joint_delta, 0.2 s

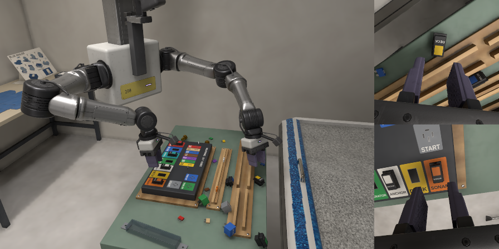R joints 105 51 -119 118 -96 63 37, 474 -234 130, 13 7 -99, 50 -86 0, 31. L joints 88 9 -111 50 -86 61 30, 719 77 86, 25 -4 -97, -22 -98 -1, 34. Torso joints 364. Base. Camera 1178 -766 705, -63 64 -44, 72 70 -2

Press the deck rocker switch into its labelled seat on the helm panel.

R500500500500500499499500 L475471506435500483490500 B500500500
